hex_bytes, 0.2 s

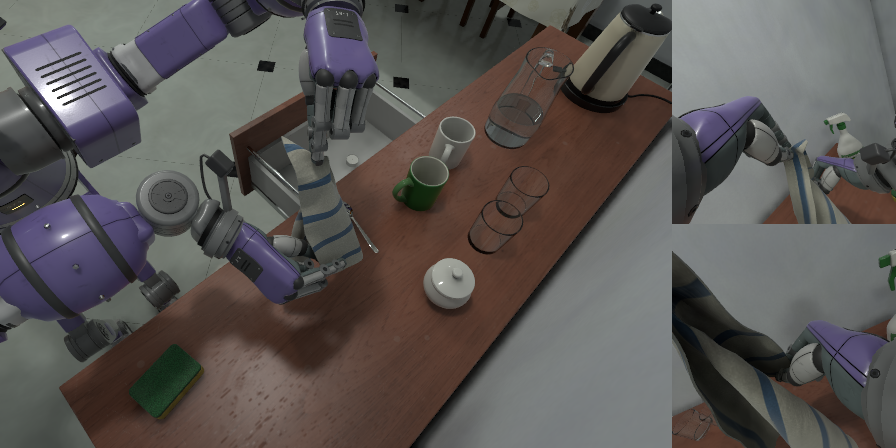R 38 487 234, 82 47 32, 37 0 -93, 0, tips 14 41 125, 20 51 126, 6 45 63, -10 43 56. L 9 316 281, -6 85 -52, -24 49 83, 0, tips 15 -37 125, 17 -50 125, 7 -45 63, -10 -43 56. Camera 1545, 7 85 52, 100 -8 0

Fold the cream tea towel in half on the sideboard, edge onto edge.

800800800800800800FFF800800800800800800800800800800800800800800800800800800FFF800800800800800800800800800800800800
